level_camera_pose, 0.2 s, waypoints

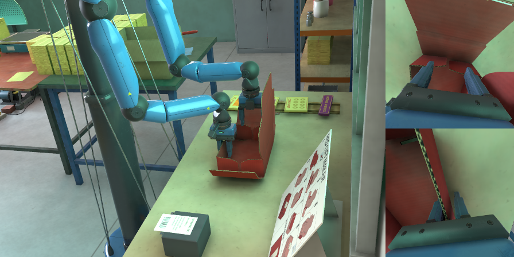R 17 908 1470, 0 100 1, -95 0 32, 24. L 142 838 1569, 0 100 0, 96 0 -29, 75. Base. Camera 925, -6 47 88, 99 12 0
R504727618500600501405500532024 L535710642500600500596500471075 B500500500

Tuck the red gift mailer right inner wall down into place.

R505723617500600501406500534024 L536712642499600500596501471076
